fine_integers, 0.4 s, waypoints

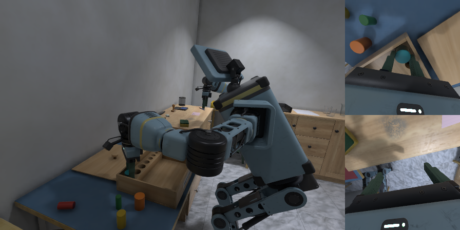R 357 -446 190, 0 0 -100, 0 -100 0, 110. L 482 467 67, 1 0 -100, 71 -71 0, 38. Base. Camera 141 978 462, 32 -91 -25, -94 -34 5
35716,-44569,19040,31415,-8,-3,11000,48172,46703,6652,28993,12053,118,3765,0,0,0

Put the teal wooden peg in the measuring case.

35712,-44575,19040,31419,-9,-1,11000,48128,46773,5730,28997,12057,115,2976,-9,-13,0
